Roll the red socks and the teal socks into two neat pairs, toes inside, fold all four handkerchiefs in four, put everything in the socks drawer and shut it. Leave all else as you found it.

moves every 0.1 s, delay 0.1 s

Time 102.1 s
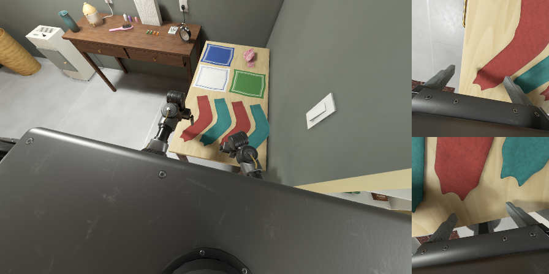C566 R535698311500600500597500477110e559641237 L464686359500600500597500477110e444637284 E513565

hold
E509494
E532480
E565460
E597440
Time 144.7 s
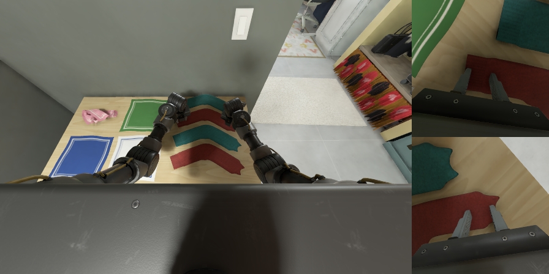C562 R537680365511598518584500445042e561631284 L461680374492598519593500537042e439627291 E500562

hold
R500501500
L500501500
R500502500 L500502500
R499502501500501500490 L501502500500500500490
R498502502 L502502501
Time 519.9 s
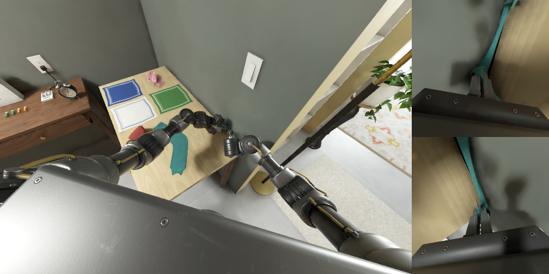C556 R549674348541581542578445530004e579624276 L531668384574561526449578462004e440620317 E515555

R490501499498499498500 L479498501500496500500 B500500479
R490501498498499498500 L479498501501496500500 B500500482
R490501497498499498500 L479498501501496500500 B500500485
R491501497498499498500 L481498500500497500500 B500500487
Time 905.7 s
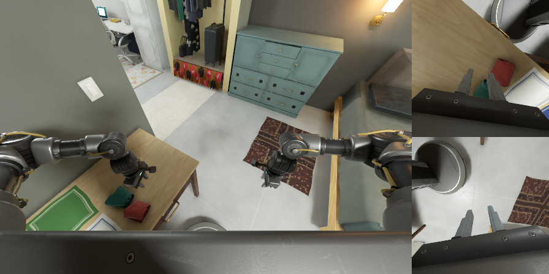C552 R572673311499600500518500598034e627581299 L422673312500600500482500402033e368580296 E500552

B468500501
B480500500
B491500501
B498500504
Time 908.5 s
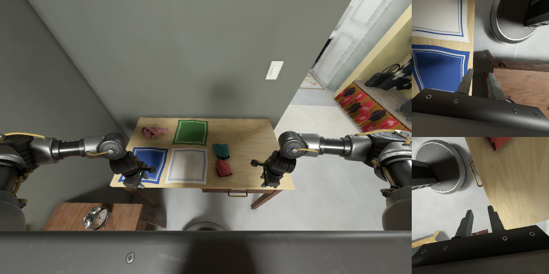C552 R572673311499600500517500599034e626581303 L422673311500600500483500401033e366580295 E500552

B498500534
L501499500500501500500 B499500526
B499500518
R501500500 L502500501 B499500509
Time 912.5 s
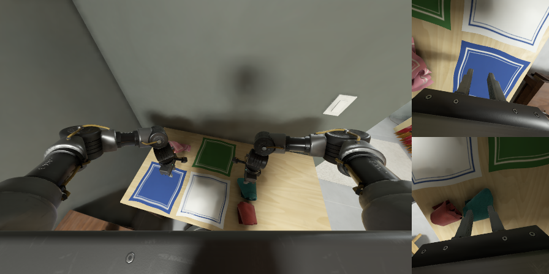C552 R552685320499600497522503598034e608591310 L454687331499600497478497403033e400591315 E500552

R477514510500502500500 L538516523500501500500
R478515510500502500500 L537516522500501500500
R478521509 L531519514500501500500
R478528508 L525523507
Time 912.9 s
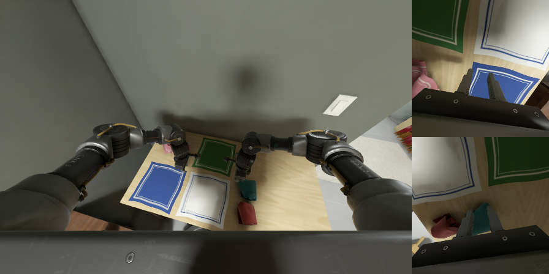C552 R541693325499600496525504597031e594597313 L471695340499600496476496403033e424596319 E500552

R478532507 L522526503
R479530507e471514500 L520525502
R487518505 L513515501
hold
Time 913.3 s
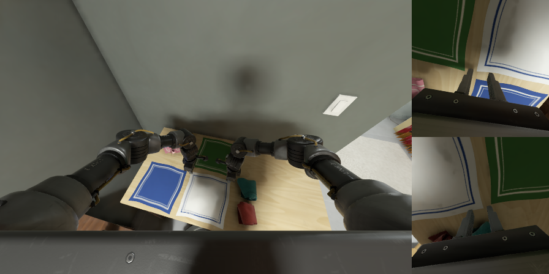C552 R534704327499600496525504597031e583603313 L479704341499600496476496403033e437601317 E500552

L500500500
hold
hold
R499513499 L501513499500500500497
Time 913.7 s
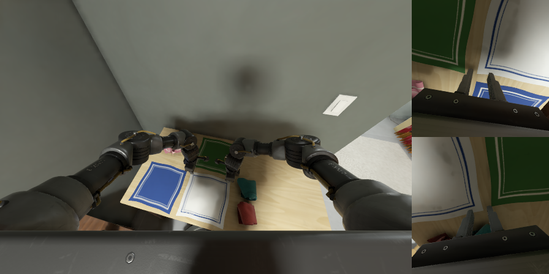C552 R534704328499600496525504597031e583603313 L479705341499600496476496403033e437601317 E500552

R499525498 L503524497
R500523498 L503523497
R501513500 L501513499
L500506500
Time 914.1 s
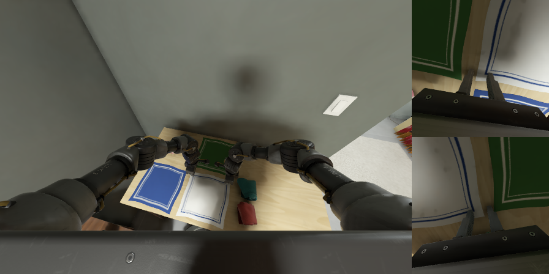C552 R534712327499600496525504597031e580607311 L480712340499600496476496403030e441605314 E500552

R499501499500500500493 L500502499500500500493
R499501498 L499501498
R499501496500500500486 L499501497500500500493
R499501495 L498501496
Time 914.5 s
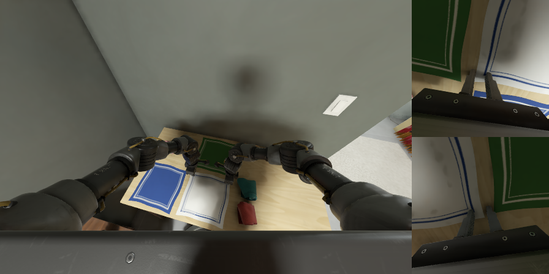C552 R533713326499600496525504597017e580607311 L479713340499600496476496403016e442606313 E500552

R499501496500500500492 L499501495500500500492
R499501495500500500492 L498501494500500500492
R499502494 L498501494500500500495
hold
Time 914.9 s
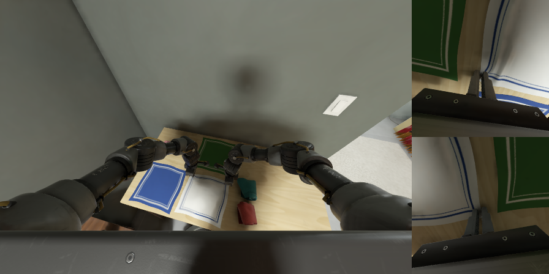C552 R533713325499600497525503597009e581608310 L479713338499600496476496403002e439606313 E500552

R501501497499500500500
hold
R501502499500500500495
hold
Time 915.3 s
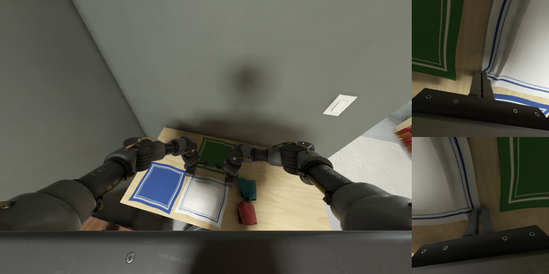C552 R533712324499600497525504597004e581608310 L479713338499600496476496403002e439606313 E500552

R501503499
hold
R501501499500500499512
R501496500502500499500
R499491501503500499522
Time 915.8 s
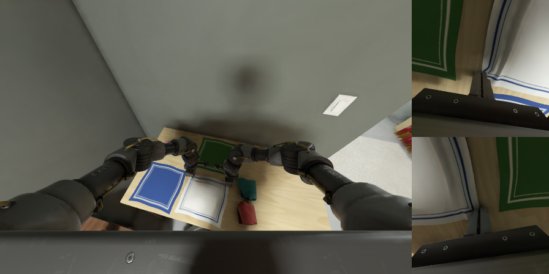C552 R533712324499600497525503597015e582608310 L479713338499600496476496403002e439606313 E500552

R498488502503500499500
R498491501
hold
hold
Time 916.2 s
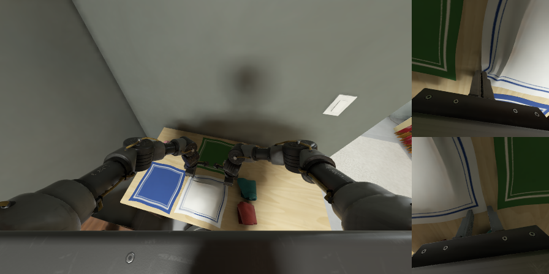C552 R532708325500600500524500597031e583606311 L479713338499600496476496403002e439606313 E500552

hold
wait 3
R499500501
hold
hold
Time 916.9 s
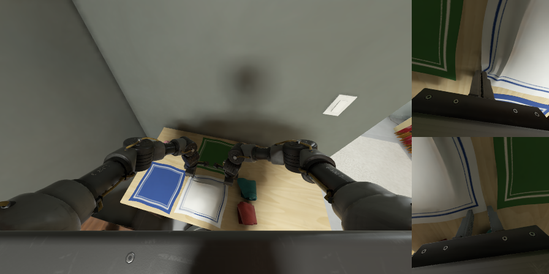C552 R532708325500600500525500597031e582606311 L479713337499600496476496403002e439606313 E500552

hold
R498505501499500500504
R496510502498500501500
R496512501
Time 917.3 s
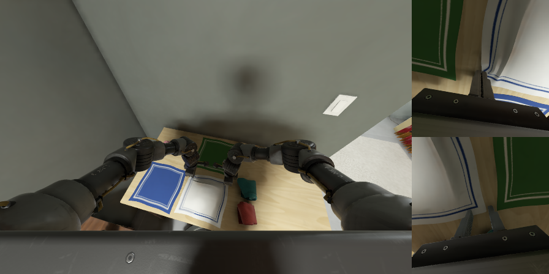C552 R531710325500600499525501597035e580607311 L479713338499600496476496403002e439606313 E500552

R498510500
hold
R501502500500500500493
R500501499
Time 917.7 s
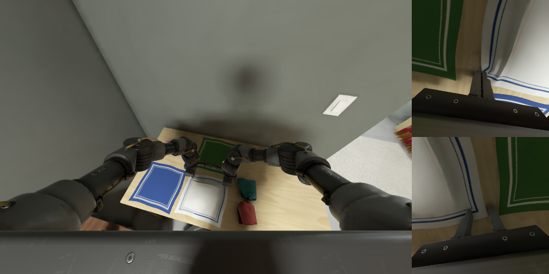C552 R531713325499600498524502597036e579608310 L479713338499600496476496403002e439606313 E500552

R500501497500500499486
R499501496
R499501496500500500490
R499501496500500500490
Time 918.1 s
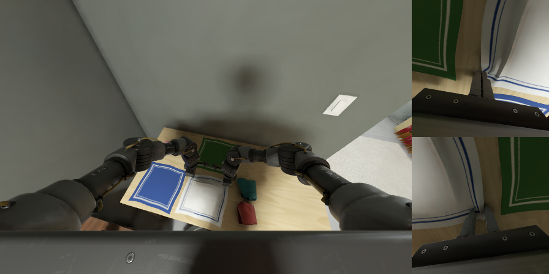C552 R530713324500600498524502597011e579609310 L479713338499600496476496403002e439606313 E500552

R500501496500500500494
R499501495500500500494
R499501496
R499501497
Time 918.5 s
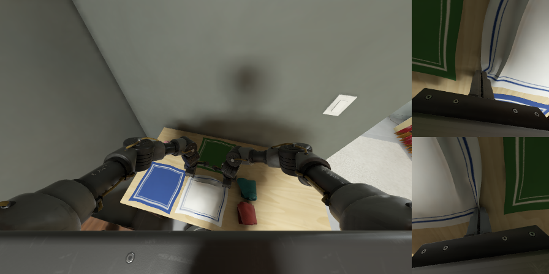C552 R530713322500600498524502597003e579609309 L479713338499600496476496403002e439606313 E500552

hold
hold
hold
R499491494501500500500 L498492495502500500500
R497481488e508492504 L496481488504500499500
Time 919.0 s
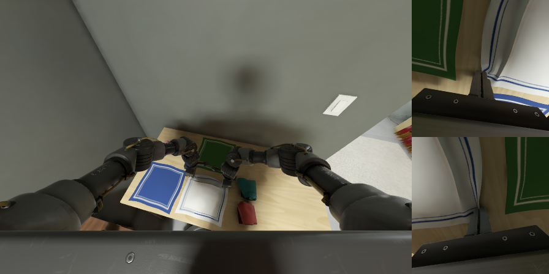C552 R530713322500600499525501597003e580609309 L479713337499600497476496403002e437606314 E500552

R494473482502500500500 L493473481504500499500
R492471476503500499500 L491471475503500499500
R492472470503500499500 L490471470503500499500e468491503
R491472466504500499500e494497504 L490472466503500499500
